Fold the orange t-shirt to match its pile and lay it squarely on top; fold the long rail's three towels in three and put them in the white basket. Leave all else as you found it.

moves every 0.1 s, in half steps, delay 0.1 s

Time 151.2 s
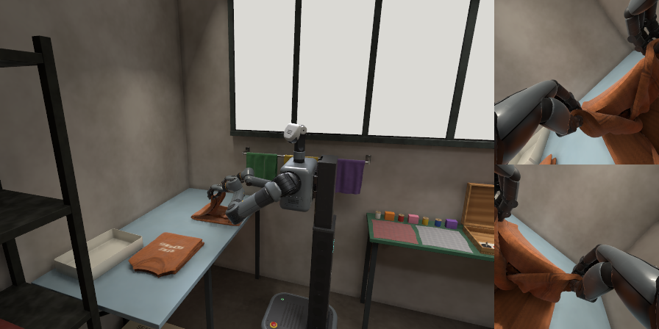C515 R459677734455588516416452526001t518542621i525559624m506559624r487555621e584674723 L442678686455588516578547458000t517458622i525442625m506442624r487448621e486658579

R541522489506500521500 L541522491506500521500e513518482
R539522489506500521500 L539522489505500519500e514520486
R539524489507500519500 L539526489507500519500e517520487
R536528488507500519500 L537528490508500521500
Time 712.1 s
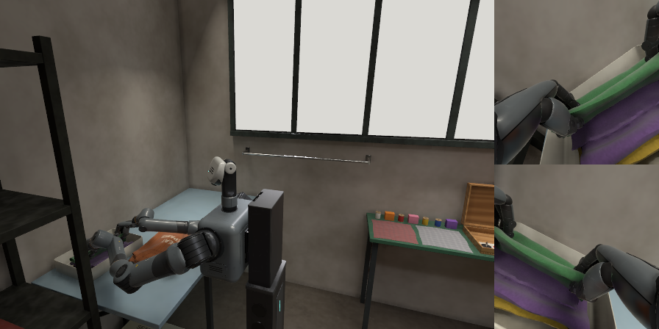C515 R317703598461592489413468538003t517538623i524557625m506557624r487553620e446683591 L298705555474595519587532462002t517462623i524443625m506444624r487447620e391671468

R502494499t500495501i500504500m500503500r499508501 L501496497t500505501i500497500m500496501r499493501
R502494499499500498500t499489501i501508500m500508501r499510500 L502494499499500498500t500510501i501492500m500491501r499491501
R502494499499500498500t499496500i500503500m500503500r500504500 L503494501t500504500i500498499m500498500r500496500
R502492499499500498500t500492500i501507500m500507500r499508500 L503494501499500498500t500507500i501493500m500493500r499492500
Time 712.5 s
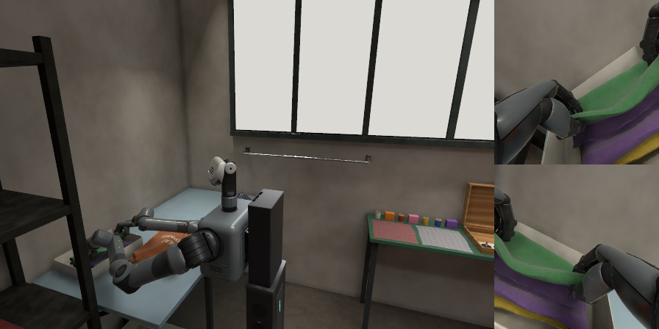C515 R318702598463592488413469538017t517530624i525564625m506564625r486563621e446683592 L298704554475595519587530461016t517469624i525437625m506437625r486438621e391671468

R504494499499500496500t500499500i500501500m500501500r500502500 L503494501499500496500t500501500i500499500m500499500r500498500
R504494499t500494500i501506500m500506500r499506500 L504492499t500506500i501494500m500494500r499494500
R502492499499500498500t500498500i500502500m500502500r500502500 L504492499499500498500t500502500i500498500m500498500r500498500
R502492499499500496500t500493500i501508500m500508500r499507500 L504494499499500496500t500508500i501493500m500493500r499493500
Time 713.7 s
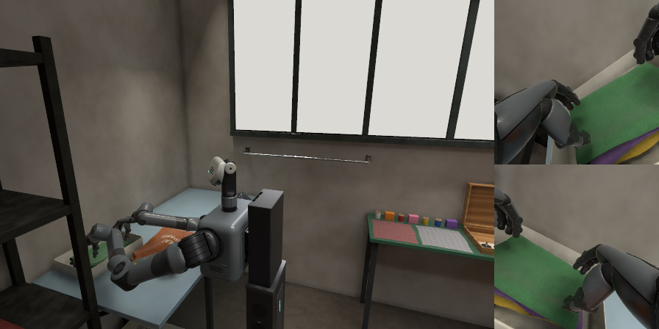C515 R319697597468594485411476539064t516507624i527587625m506587625r484587621e444680593 L300699554481597516589524461061t517492624i527414625m506414625r484414621e389668468

R502468499 L502468499499500496500
R500462500499500496500 L500462500499500496500
R499460503 L498458501
R498460505 L497462503
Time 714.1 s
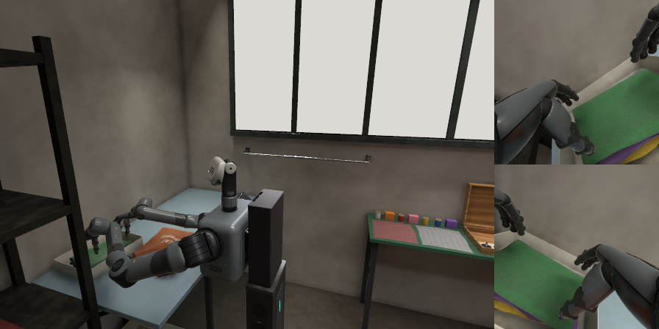C515 R320690597471594484411479540085t516496624i528598625m506597625r483597621e442678593 L300692554484597515589521461085t517504624i528403625m506403625r483403621e388665468

R496466506 L496466506
R494474507 L496474506
R494480507 L496480506
L497490503
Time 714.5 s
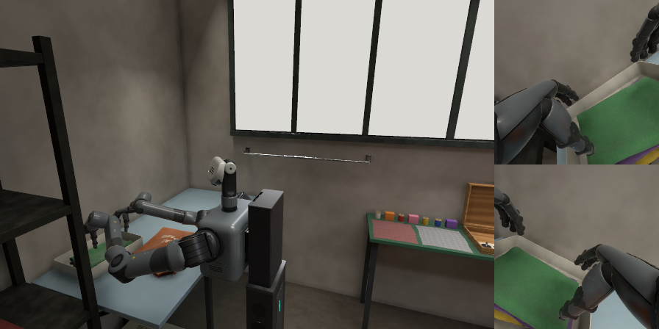C515 R319683598471594484411479539085t516496624i528598625m506597625r483597621e440674594 L299685555484597515589521460085t517504624i528403625m506403625r483402621e387661470

hold
hold
hold
R507490497501500502500t500499500i500501500m500502500r500502500 L508490499501500502500t500501500i500498500m500498500r500498500
R516480496501500504500t500497500i500503500m500504500r500504500 L516480498501500504500t500503500i500497500m500497500r500497500
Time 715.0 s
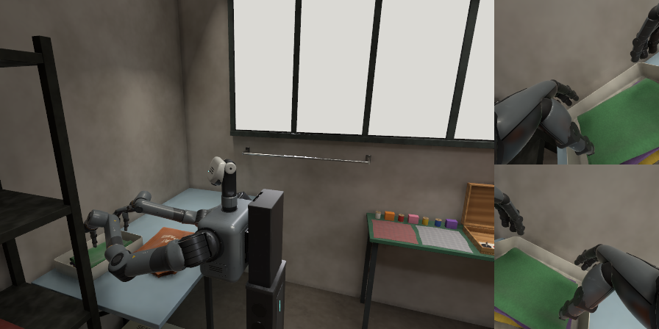C515 R318682599471594484411479539085t516496624i528598625m506597625r483597621e440673594 L299684555484598515589521461085t517504624i528403625m506403625r483402621e386660471

R525470497503500507500t501496500i500504500m500504500 L526472496503500507500t500504500i500496500m500496500r500496500
R533466496504500509500 L535466495504500509500
R538462494505500509500t501496499i500503499m500504500r500504500 L540464493504500509500t500504499i500496499m500495500r500495500
R543460494505500509500t500498500i500501500m500503500r500503500 L545462494504500509500t500502500i500498500m500497500r500497500
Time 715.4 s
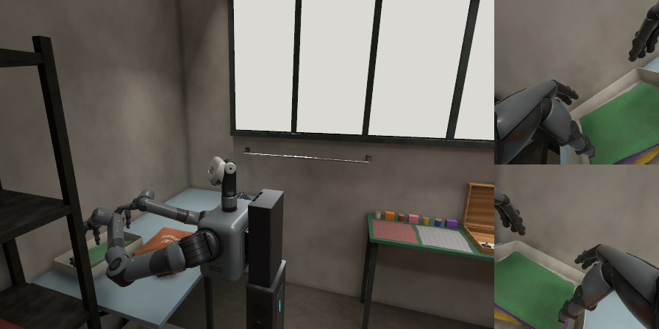C515 R323677598466593486412474539093t517492623i529602625m506601625r483601621e444677596 L304678555479596517588526461092t517508623i529399625m506399625r483399621e387662465

R547462493504500509500t500496499i500504499m500505500r500505500 L547462495504500509500t500505499i500496499m500495500r500495500
R548464492504500511500e535520519 L549462494504500511500
R549466494504498511500 L549466494504500511500
R551466493504498511500 L552468495504500511500
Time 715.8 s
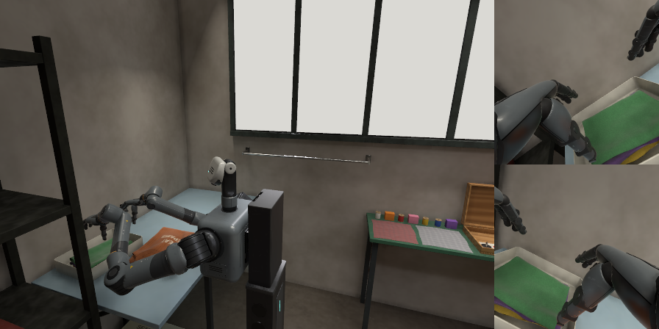C515 R333668597459591490414465538096t517488622i529605624m506606625r482606621e451681600 L314670553471593520586535462096t516512622i529394624m506394625r482393621e388666459

R552468495504500509500 L553470493504500509500
R551470493504500509500 L553472493504500509500e504506477
R553472493505500509500 L553472493504500509500
R555474492505500509500 L553476493504500509500
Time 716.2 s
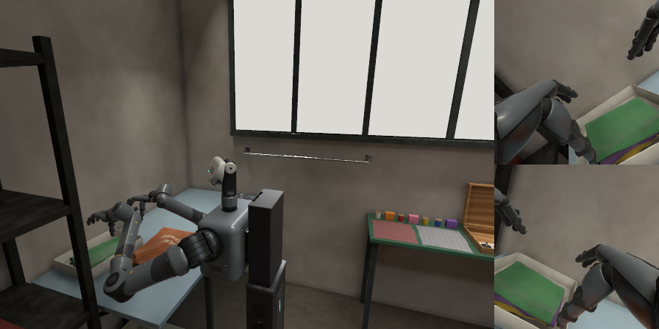C515 R344661595451587493418456536096t517487622i529606624m506607625r482607621e458686602 L326662552463590524582544464096t517513622i529394623m506393625r482393621e389669453

R555474492504500509500 L555476492504502509500
R554476490504500509500 L557478491504502509500
R554478490504500509500 L556478489504500509500
R554480490503500507500 L556480489503500507500
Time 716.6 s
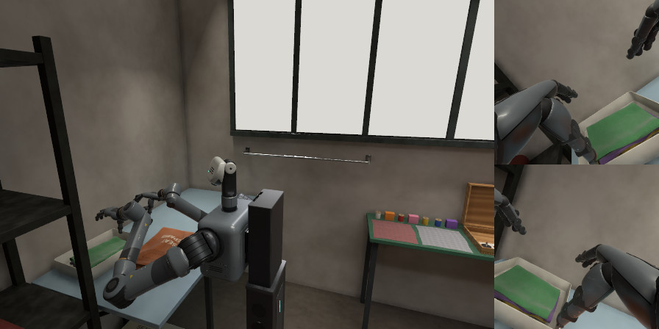C515 R357655593445583496421449535096t517487622i529606624m506607625r482607621e466690603 L337657550456586527578551465096t517513622i529394623m506393625r482393621e391671449

R551482489503498507500 L552482491503500507500
R546484491503500507500 L546486491503500507500e503502490
R538488492502500506500 L536490493502500506500
R527494492503500503500 L528492494501500504500
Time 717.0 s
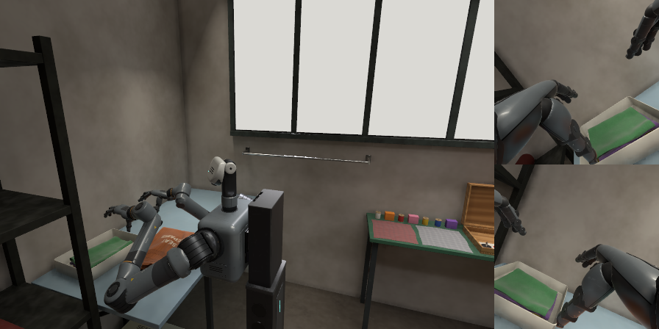C515 R368651591439579498425443533096t517487622i529606624m506607625r482607621e473694604 L349653548451582529575557467096t517513622i529394623m506393625r482393621e393673447

R514498497 L516498496
R504498500500500500500
hold
hold
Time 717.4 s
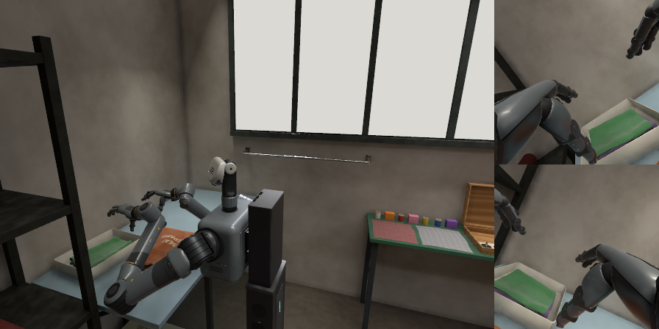C515 R372650590438578500426441533096t517487622i529606624m506607625r482607621e476695604 L353652547449581530574559467096t517513622i529394623m506393625r482393621e393674446

hold
hold
hold
hold
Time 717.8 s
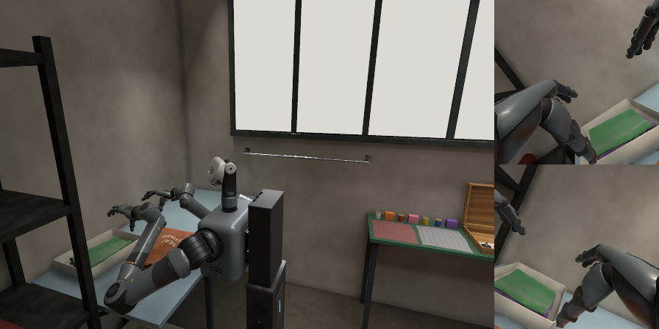C515 R372650590438578499426441533096t517487622i529606624m506607625r482607621e476695604 L352652547449581529574558467096t517513622i529394623m506393625r482393621e393674446

hold
hold
hold
hold
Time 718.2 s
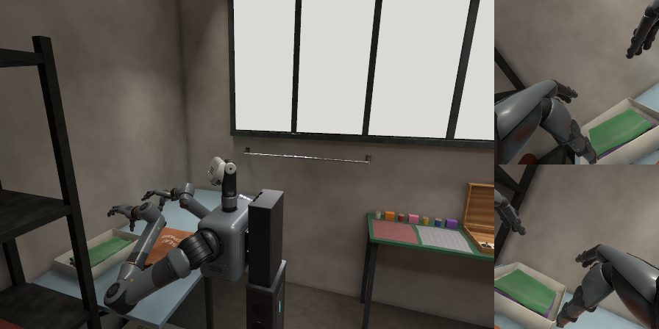C515 R372650590438578499426441533096t517487622i529606624m506607625r482607621e476695604 L352652547449581529574558467096t517513622i529394623m506393625r482393621e393674446

done
